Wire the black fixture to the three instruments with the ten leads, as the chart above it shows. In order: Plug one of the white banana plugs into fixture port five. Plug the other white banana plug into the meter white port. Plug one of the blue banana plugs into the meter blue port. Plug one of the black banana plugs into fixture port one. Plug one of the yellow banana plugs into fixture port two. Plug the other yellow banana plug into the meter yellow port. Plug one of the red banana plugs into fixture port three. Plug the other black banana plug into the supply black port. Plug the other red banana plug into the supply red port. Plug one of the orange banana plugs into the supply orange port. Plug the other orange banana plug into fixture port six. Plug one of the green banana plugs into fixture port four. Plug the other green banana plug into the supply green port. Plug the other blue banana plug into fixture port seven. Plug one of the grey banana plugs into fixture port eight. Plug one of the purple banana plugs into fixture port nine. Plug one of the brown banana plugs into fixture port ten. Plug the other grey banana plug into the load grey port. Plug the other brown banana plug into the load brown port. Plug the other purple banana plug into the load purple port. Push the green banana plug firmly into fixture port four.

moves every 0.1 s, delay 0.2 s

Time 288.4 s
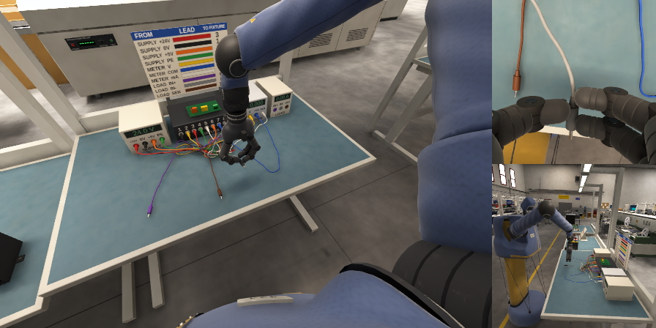C548 R495628380502600494594500534004t500485659i515509660m485512660e589492373 E485548

R532499541501542499500e536516494
R532499540501543499500e533516494
R531499539501543499500e530516494
R530499538501543500500e527516494
R530499538501543500500e525516494
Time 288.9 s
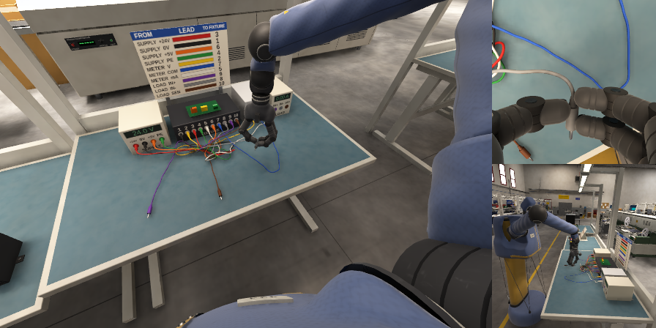C548 R512628402497600493591500458004t500485659i515509660m485512660e608500370 E485548

R530499538501543499500e522516495
R530499538501543499500e519516496
R530498539501543499500e516515497
R531499539501544499500e514516498
R531499539501544499500e512514498
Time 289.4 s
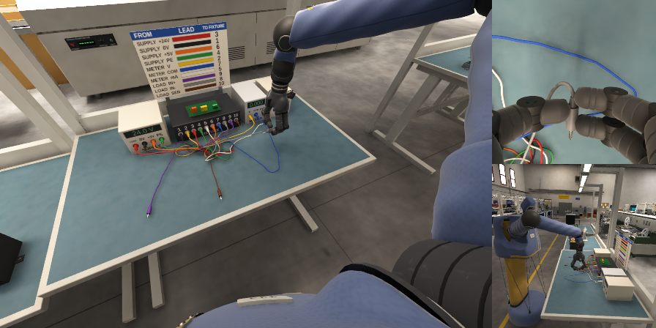C548 R529628424494600497532499405004t500485659i515509660m485512660e619508367 E485548

R532498541501543500500t500520485i500487493m500484492e509513499
R532498542501542500500e506513501
R532499542501541499500e501513504
R531501543501539499500e496514507
R528506544502536499500e491517511
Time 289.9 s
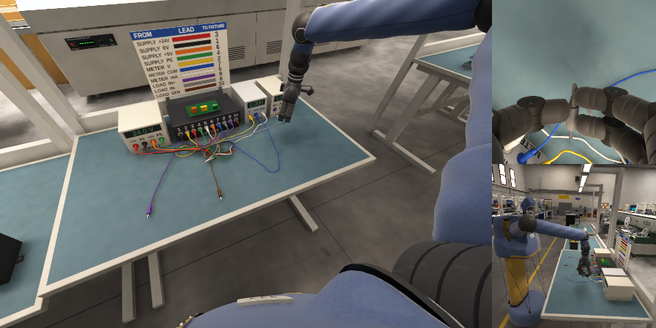C548 R548629449493600502449498414003t500485660i515510660m485513661e623514367 E485548

R521516543502533499500e483519516
R512525541501530499500t500519487i500484491m500482490
R501529534501524499500
R495528526502518499500
R494521516502510499500
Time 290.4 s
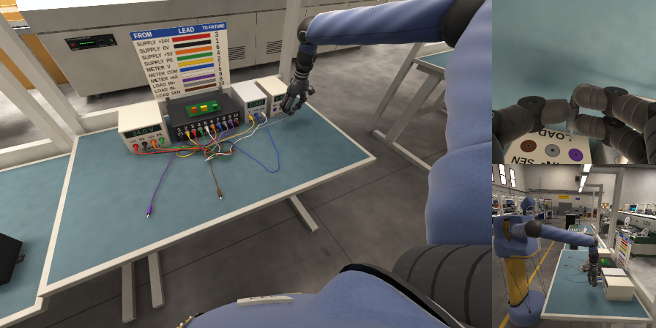C548 R555641470496600504412498453003t500485660i515509661m485512661e614524374 E485548

R495514508502504499500
R496506502t500521485m500482490
R499500500501500500500
hold
hold
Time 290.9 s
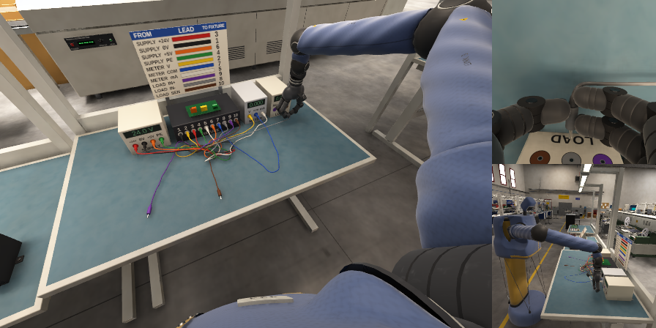C548 R554646474497600506408500460003t500485661i515509661m485512661e610529377 E485548

hold
R498498501
R496497503
R496497504500499499500
R496498504
R496498504
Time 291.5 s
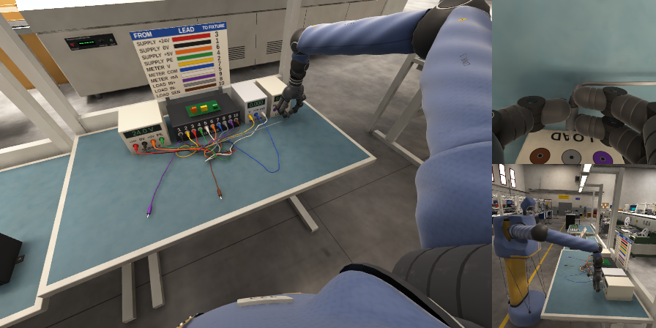C548 R553646475497600506408500460003t500485661i515509661m485512661e608529378 E485548

R496498504
R497497503500499500500
R497497503
R497497504
R497498504500500499500
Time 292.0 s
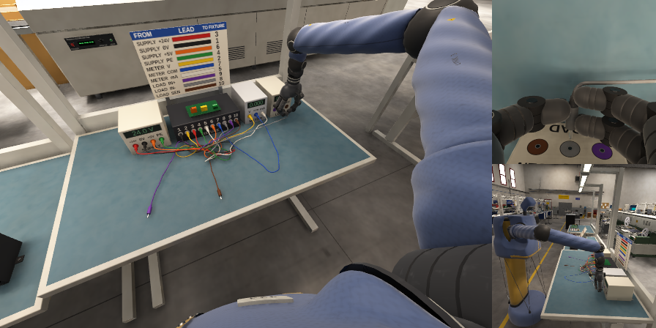C548 R552646478497600506409500458003t500485661i515509661m485512661e604529380 E485548

R497498504
R497498504
R498498504
R497498504
R497498503
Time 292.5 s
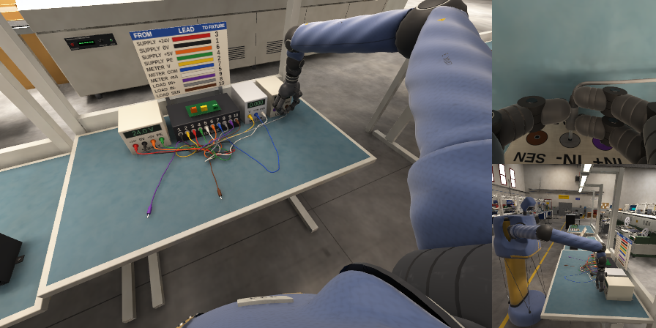C548 R550646481498600505409500458003t500485661i515509661m485512661e601530381 E485548

hold
hold
R499498499
hold
hold
R499498499
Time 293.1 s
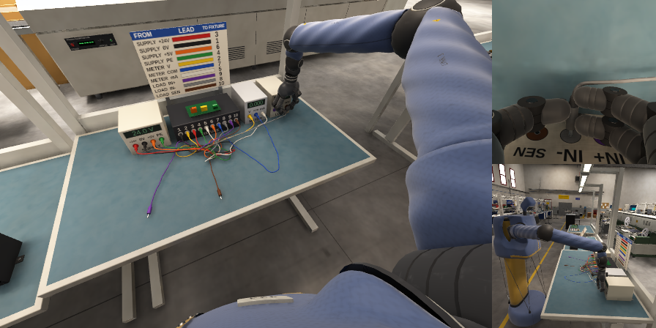C548 R550646481498600506409500459003t500485661i515509661m485512661e600530382 E485548

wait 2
R497498502
R496498505
R495498508
R495498508
R495498509
R494499509
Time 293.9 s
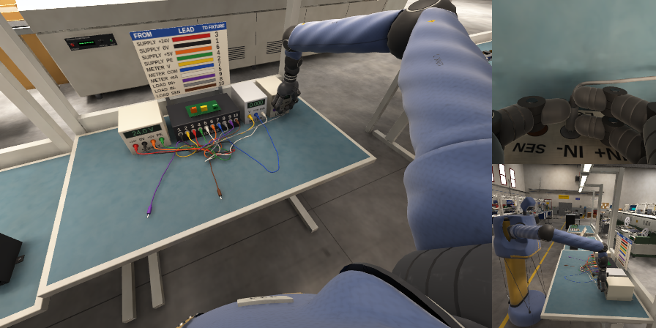C548 R549646484498600505409500459001t500486660i515507660m485512662e596531383 E485548

Rt500511493i500492497m500487493
Rt500511493
R500500500t500512493m500488494
R501500497t500512492i500491496
R501500497t500510494i500493497m500490495
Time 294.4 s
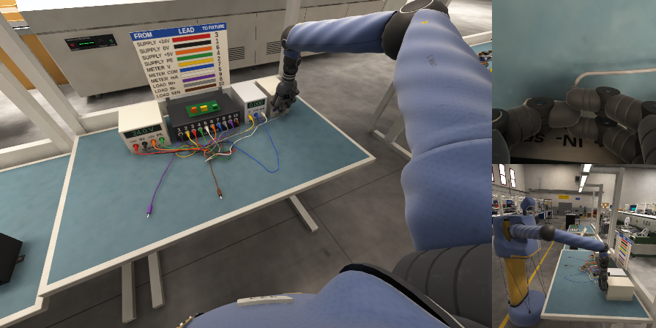C548 R548646486497600506410500457000t500494655i515502656m485504658e595531384 E485548

Rt500508495i500494498m500493496
hold
Ri500495498m500493496
R499498498500500500500t500508495
Ri500495498
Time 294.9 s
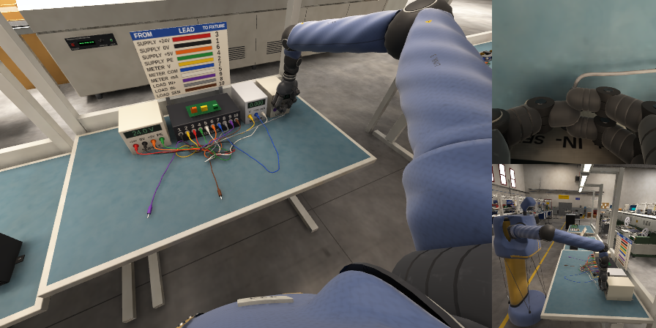C548 R548645485498600506409500458000t500494656i515502656m485503658e596531383 E485548

Rm500494496
hold
Rt500507495
Rt500503497i500499500m500498498
Rt500493500i500509502m500508500
Rt500484502i500518503m500514501
Rt500483503i500519504m500515502
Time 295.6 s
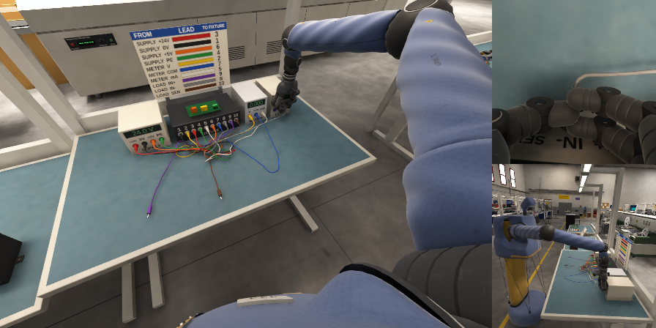C548 R548645484498600506409500458000t500493656i515504657m485505658e596531383 E485548

R500498499t500487502m500512502
Rt500495501i500505501
Rt500499500
Rt500501500
hold
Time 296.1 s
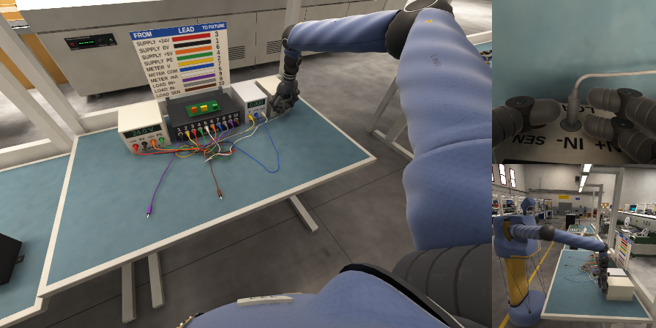C548 R548645484498600506409500458023t500476659i515522660m485521660e596531383 E485548

hold
R500499497
R502500494
R504499490
R506498487
R505498486
R504498486
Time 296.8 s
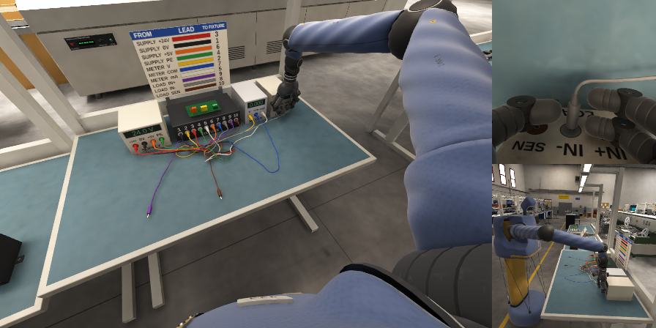C548 R550646482498600506409500458022t500477659i515522660m485521660e601530381 E485548

R503498489499501500500
R502498493
hold
R500499498
hold
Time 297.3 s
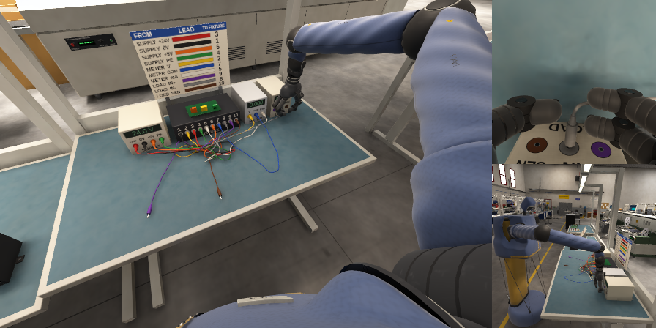C548 R552646477498600505409500459022t500477659i515522660m485521660e605530380 E485548

hold
R501498496500500501500
R502498493499499502500
R505499490498499505500
R508500489497500508500
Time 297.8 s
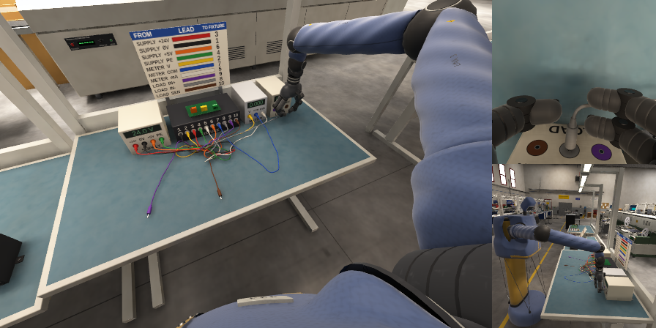C548 R552646476497600505409499459022t500477659i515522660m485521660e607530379 E485548

R513504493496500510500
R514508499495500511500
R511509502496500508500
R507506502498500505500
R501500504
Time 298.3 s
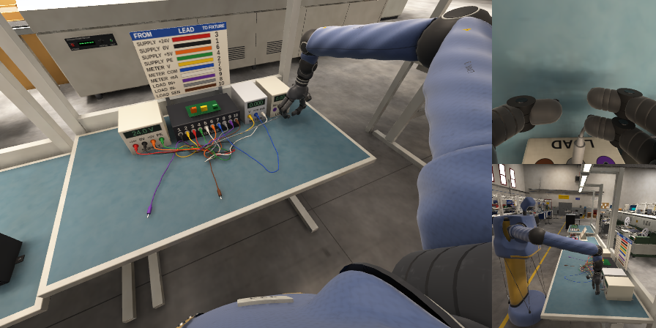C548 R558650474481598498411481459022t500477659i515522660m485521660e614536376 E485548

R497498507
R494498510
R494499511
R494498513m500498499
R493497513
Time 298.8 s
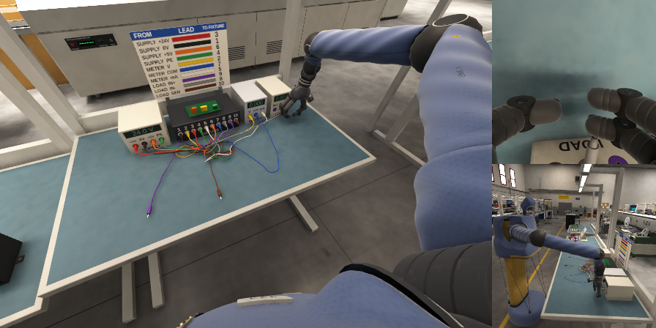C548 R558650477479598497412479458023t500477659i515522660m485523661e611538379 E485548

R494496510
R496496507m500496498
R498497502m500495498e495499502
R500497497
R500496497m500494498
